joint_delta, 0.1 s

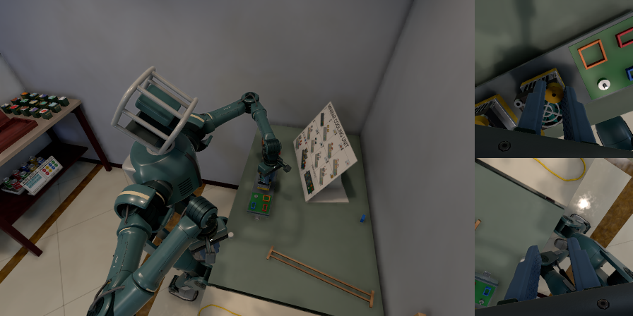R joints 114 71 -79 127 -62 111 111, 302 -278 274, 0 0 -100, -74 -67 1, 31. L joints 100 51 -103 115 -86 83 -155, 411 199 102, 0 0 -100, -62 -78 0, 19. Torso joints 296. Base. Camera 492 -600 1011, -20 69 -69, 97 26 -2

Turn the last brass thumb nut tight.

L496501506500498503546515
